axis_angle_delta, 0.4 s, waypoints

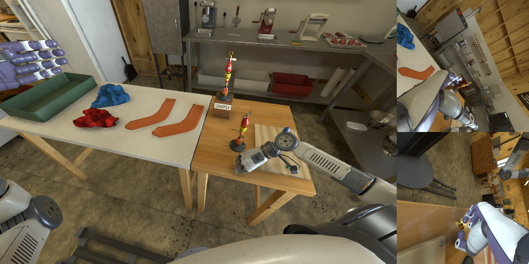R 401 -295 803, 46 17 -87, -34 94 0, 9, tips 17 29 106, 18 63 107, 6 43 73, -10 40 65, -21 39 59. L 480 182 1299, -4 -100 7, -98 5 20, 96, tips 15 12 123, 21 -106 124, 4 -106 125, -13 -107 122, -28 -104 102. Camera 127 -22 1387, 66 -19 -73, -27 -96 0

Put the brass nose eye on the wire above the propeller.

right position: 0.1 0.0 -0.4; rotation: -0.27 -0.63 -0.73 0.1; gripper: 0.4; thumb: 0.0 0.6 0.0; index: 0.0 -0.4 0.0; middle: 0.0 0.0 0.2; ring: 0.0 0.0 0.1; little: 0.0 0.0 0.1
left position: 0.0 0.0 0.0
